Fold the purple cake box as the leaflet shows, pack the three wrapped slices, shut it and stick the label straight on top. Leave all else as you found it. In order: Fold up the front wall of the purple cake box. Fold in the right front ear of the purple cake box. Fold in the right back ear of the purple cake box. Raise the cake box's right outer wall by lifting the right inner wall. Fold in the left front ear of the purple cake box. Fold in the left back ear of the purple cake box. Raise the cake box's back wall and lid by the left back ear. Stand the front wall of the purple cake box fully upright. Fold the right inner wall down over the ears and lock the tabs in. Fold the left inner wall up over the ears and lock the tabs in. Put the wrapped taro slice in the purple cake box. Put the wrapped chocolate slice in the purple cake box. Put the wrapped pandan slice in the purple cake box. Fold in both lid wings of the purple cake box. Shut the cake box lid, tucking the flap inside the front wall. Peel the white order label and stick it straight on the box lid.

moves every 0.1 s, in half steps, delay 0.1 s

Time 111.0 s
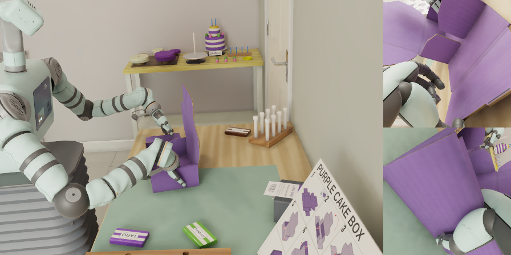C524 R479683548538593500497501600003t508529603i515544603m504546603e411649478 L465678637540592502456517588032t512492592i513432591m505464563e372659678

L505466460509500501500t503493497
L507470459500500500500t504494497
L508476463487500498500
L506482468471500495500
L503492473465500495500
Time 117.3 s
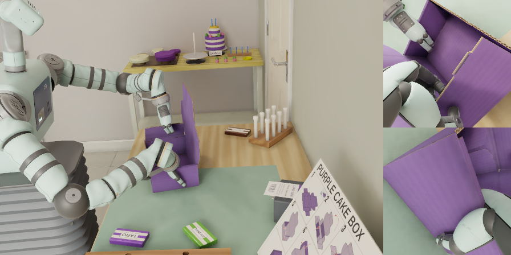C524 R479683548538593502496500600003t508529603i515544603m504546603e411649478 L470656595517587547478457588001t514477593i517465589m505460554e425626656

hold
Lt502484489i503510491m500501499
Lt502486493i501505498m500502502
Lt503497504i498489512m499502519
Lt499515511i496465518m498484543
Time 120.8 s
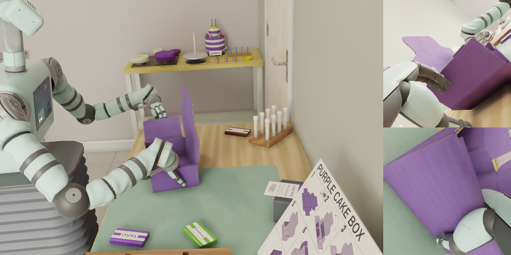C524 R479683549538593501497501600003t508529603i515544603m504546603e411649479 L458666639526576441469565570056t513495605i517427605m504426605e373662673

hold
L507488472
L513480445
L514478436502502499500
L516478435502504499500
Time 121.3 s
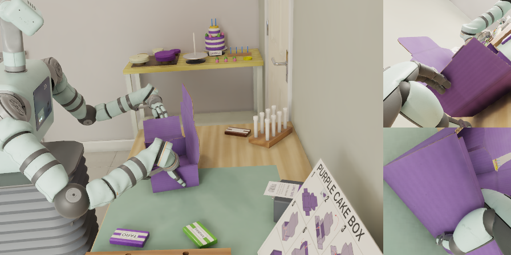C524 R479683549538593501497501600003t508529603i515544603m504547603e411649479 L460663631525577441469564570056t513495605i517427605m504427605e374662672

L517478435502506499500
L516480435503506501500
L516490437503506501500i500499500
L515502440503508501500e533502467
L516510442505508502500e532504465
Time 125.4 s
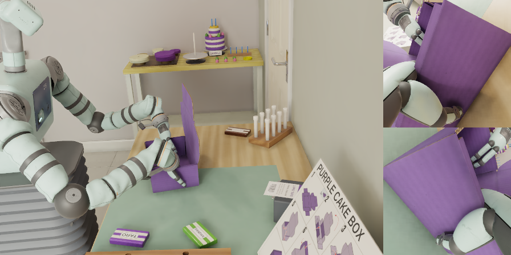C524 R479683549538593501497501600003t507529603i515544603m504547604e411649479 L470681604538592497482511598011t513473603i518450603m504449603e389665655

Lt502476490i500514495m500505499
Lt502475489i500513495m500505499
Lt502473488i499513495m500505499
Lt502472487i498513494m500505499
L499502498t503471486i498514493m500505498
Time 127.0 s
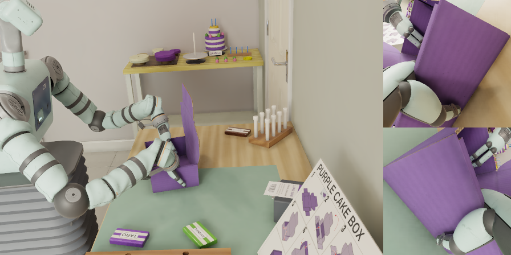C524 R479683549538593501497501600003t507529603i515544603m504547604e411649479 L470682604537593503482504598004t511470604i518454604m503453603e390664655

L502526499i499508496
hold
hold
R502510499t508527487i501488494 L503512501
R501506497t508525489i501489495m500495498 L504504501499504496500
R501504497502502499500t508524490i502490496m500496498 L511502500499506496500
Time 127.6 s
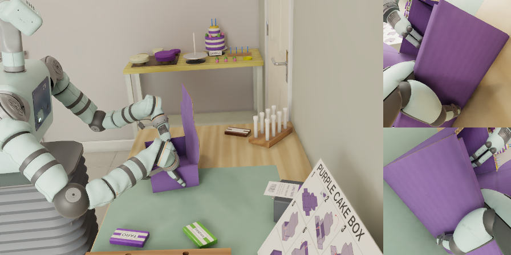C524 R479683549537593501497501600003t507529603i515544603m504547604e411649479 L470682604536593505481502598005t511471604i517454603m503453603e391664655

R502506499502508499500t507523491i503490496 L517502500497510497500
R500506500501508497500t507522491i502491496 L517502500497512497500
R497506499500508500500t506521492 L517502500499510498500
R498506501500508500500m500496498 L519502500499510498500
R498506501502508499500 L520502502497510499500
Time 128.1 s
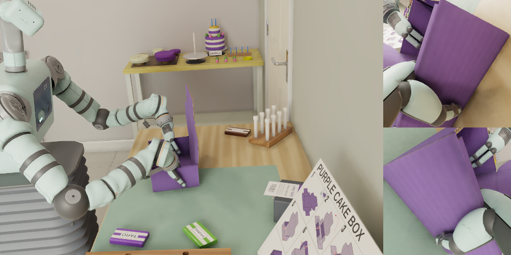C524 R479683548538593498503501600004t508529603i517545603m503547604e411649478 L474682604537593502489502599005t512471604i518454603m503453603e394662655

R498506501502510499500t506521492i500492496 L520502502497510499500
R500506500500510500500 L519502500497510499500
R500506500500508500500 L517502500497512499500
R500506500502508499500 L515502501497510499500t501485494i500506497m500502499
L511502500t500495499i500502500m500501500
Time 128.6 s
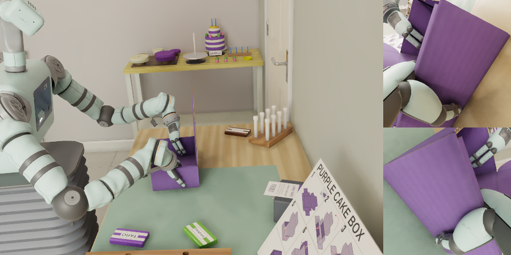C524 R479683548538592495512501599004t509529603i518545603m503547604e410650478 L479682604537593498498503600005t512470604i518454603m503453603e400658655

Lt500501500i500499500m500499500
R498506501t505519492 L500502500499502498500t500501500i500499500m500498500
Lt500501500i500498500m500498500
L501502502t500502500i500497500m500497500
Lt500506500i500494501m500494501
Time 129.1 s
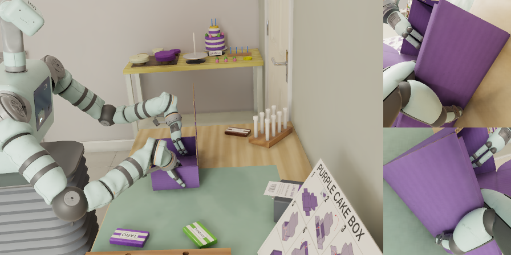C524 R479683548538592494514501599004t509529603i518545603m503547604e409651478 L480682604538593498500502600009t512473604i518452604m503451603e401658654

Lt500510500i500490501m500490501
Lt500508500i500491501
Li500493501m500494501
Lt501501500
hold
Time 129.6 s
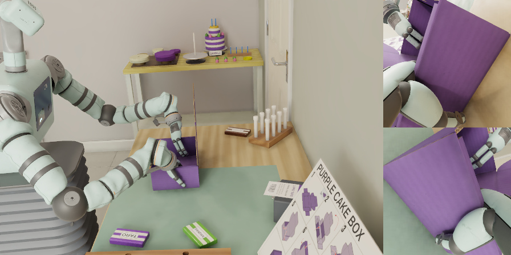C524 R479683548538592494514501599004t508529603i518545603m503547604e409651478 L480682604538592498500503600028t512482604i518442605m503441605e401658654

Li500499500m500499500
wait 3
Rt504515495i499493497m501497498
Rt501505499i500498500m500499500
Rt500499500i500501500m500501500
Rt500499500i500501500
Rt500499500i500502500m500502500
Rt501498500i500503500m500503500
Rt501495500i500507501m500507501
R499504498500500500500t504490500i500511501m500510501
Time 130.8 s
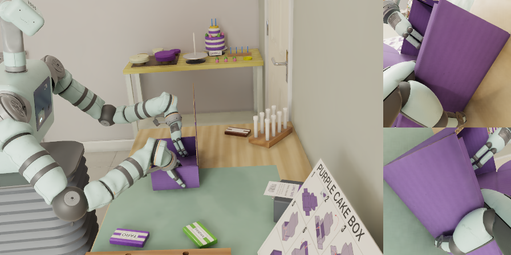C524 R479683548537593494514500599009t508526604i518547604m503550604e409651479 L480682604538593498500503600030t513482604i518440605m503439605e401658654

Rt505490500i500510501m500509501
Rt505491501i500507501
Rt504494500i500506501
Ri500505501
Rt502499500i500506501 L501496502
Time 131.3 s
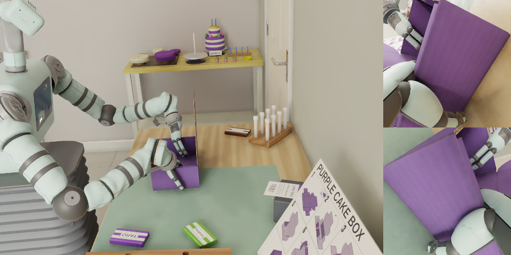C524 R479683548537593494514501599031t514515604i518557605m503560605e409651479 L480682604538593498500503600030t513482604i518440605m503439605e401658654

Rt500501500 L501476502
Rt499505500i500499500m500499500 L499450503497502503500t500503500i500497500m500497500
Rt499512499i500495499m500497499 L499424503494502513500t500508500i500491500m500491500
Rt499517497i500491498m500495499 L499412503491500522500t500510500i500490500m500490500e544452512
R499504498 L491422512492492526500e533458516
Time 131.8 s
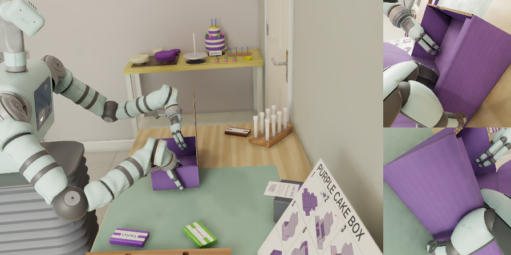C524 R479683548537593494514501599029t514517604i518558605m503559605e409651478 L480672605534594495501505600035t513484604i518437605m503437605e405653657

R499498498t500507499m500496500 L483440525494482525500
R497476499t499490502i500509502m500505501 L472464535496472520500
R498450501503498501500t499487502 L466484542499466515500
R499430498507492508500t499483502i500515502m500511501 L463492545500464513500
R502418495512484517500t500496500i500503500m500502500 L461492547500464513500
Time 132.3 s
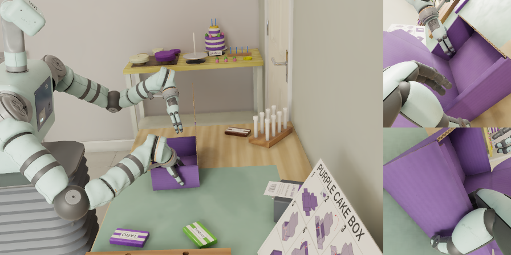C524 R480678548537593495513500599024t513521604i518557605m503559605e411648477 L474659612515599495479508597050t513492604i518429605m503429605e405647666

R499420484514482523500t500496500i500506500m500505500e530454489 L463494547503466514500
R491430467514484523500t500493500i500508500m500509500 L468496543503466514500
R476460445508494516500t500487500i500515500m500515500 L475496538500464513500e471500527
R463490424501502510500t500483500i500517500m500517500 L483496536497464510500
R458504415499506509500 L494496532497464510500
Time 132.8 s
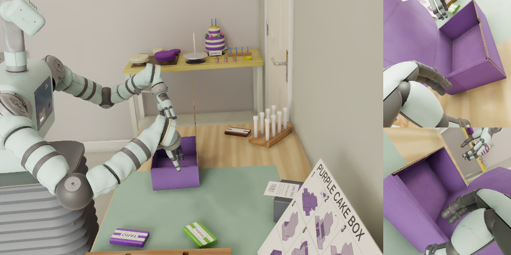C524 R477661541520598508502491600049t512509605i518570606m503571605e415637470 L465658625504600499446503584050t513492604i518429605m503429605e395646678

R457506413497506510500 L504498528494462508500
R457506413496506508500 L515500524494462506500
R458506415496506508500 L524502521493464505500
R457506413497508510500 L527502518492464503500
R457506413497508510500 L529504517492464503500e504512486
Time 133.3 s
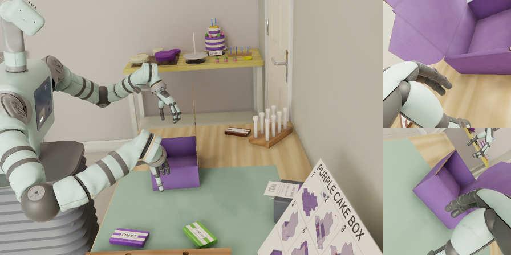C524 R466662517514599506508493599074t512496604i518583605m503582605e400633454 L467658632498600493420503560050t513492604i518429605m503429605e392646681

R455506414496506508500e443480465 L530502519491464503500e507512483
R456506416496506508500e445480469 L530502519491462503500
R458506415496506508500e445472470 L529502517492462503500
R458506415494506508500e449472475 L529502517492464503500
R458504417496506508500 L529502517492464501500
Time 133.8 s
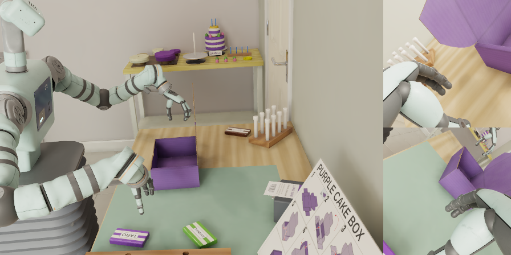C524 R454664493507600503515496599074t512496604i518583605m503582605e383626443 L476660637499599484404503527050t513492604i518429605m503429605e393648678

R460504421496506508500 L530504519492462501500
R467504435496506508500 L530502519492462501500
R476502455498504505500 L529504517491464499500t500502500i500498500m500498500
R486500477 L529506517491464499500t500508500i500492500m500492500
L529506517490462497500t500512500i500488500m500488500
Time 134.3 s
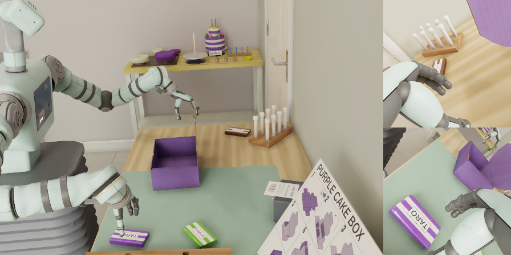C524 R445666474501600500520499598074t512496604i518583605m503582605e371620439 L485661641505597476400503492051t513492604i518429605m503429605e396649674

L529504515490462497500
L529504515492464494500
L531506515492464494500
L531506515491464493500
L529506515491464493500
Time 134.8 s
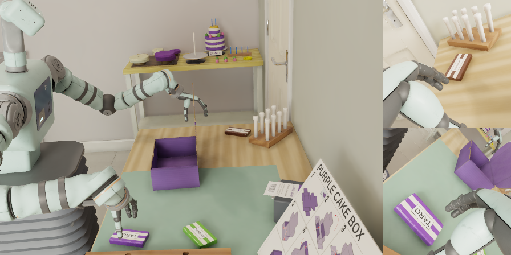C524 R445666473501600500520500598074t512496604i518583605m503582605e371619438 L495663646517594471410503457074t513504604i518417605m503417605e399651668

L528506514491464493500
L530508513493462492500
L530508513493462492500
L530506513491464493500
L530506513491464493500
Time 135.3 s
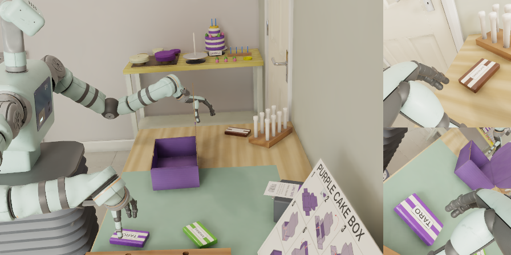C524 R445666473501600500520500598074t512496604i518583605m503582605e371619438 L504666650534590472431504428075t513504604i518417605m503417605e403653660

L527506512493464492500
L525506512494466494500
L520504510494474496500
L513502506496484495500
L505498502499492496500
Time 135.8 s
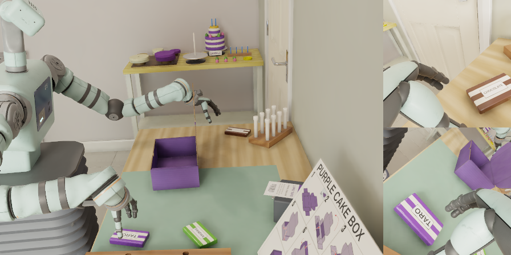C524 R445666473501600500520500598074t512496604i518583605m503582605e371619438 L512668653547585478457501410075t513504604i518417605m503417605e410651652

hold
hold
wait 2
L497498503
L496496506
L496496506
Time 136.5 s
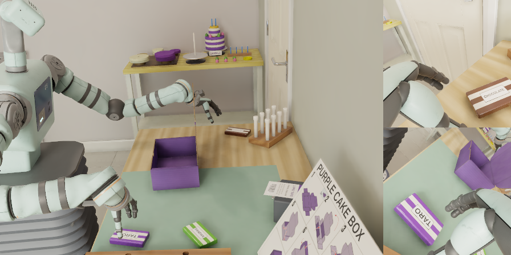C524 R445666473501600500520500598074t512496604i518583605m503582605e371619438 L513668653549585479460501408075t513504604i518417605m503417605e410651651

hold
hold
hold
B506504495
B516512487
B523518481
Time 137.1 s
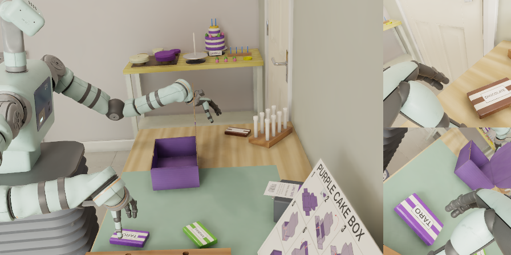C524 R444666473501600500521500598074t512496604i518583605m503582605e371619439 L514667653549585479459501409075t513504604i518417605m503417605e411651651

B522517482
B513510490
hold
hold
hold
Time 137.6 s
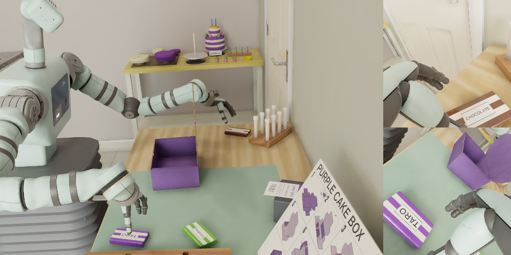C524 R450666477500600499525501597074t512496604i518583605m503582605e372619445 L528670653547585476455500411075t513504604i518417605m503417605e423651655

hold
hold
hold
hold
hold
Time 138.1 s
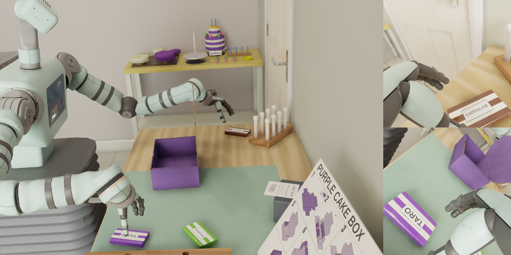C524 R449666475500600500525500597074t512496604i518583605m503582605e373619445 L527669652548585477455501411075t513504604i518417605m503417605e423651655

R483516519 L514508493
R475538536500502500500 L538528487500502500500
R476548540 L542538486
R478548535500502500500 L534538488498502501500
R484544522 L519536493
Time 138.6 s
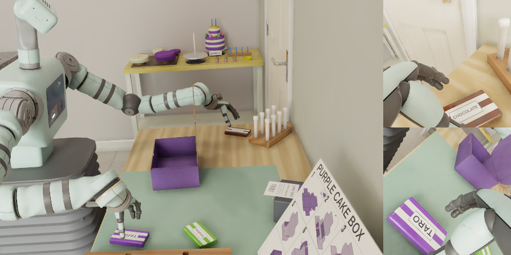C524 R444673481501600500526500597074t512496604i518583605m503582605e370624446 L533674650547585476454501411075t513504604i518417605m503417605e427647652

R491538512t500503500i500497500m500497500 L504532499t500497500i500503500m500503500
R495530504t500509500i500492500m500492500 L496528501t500491500i500508500m500509500
R496522501t500512500i500488500m500488500 L496522501t500488500i500512500m500512500
R499512503500500500500t500508500i500493500m500493500 Lt500498500i500501500m500501500
Ri500498500m500499500 L499500503t500495500i500502500m500502500
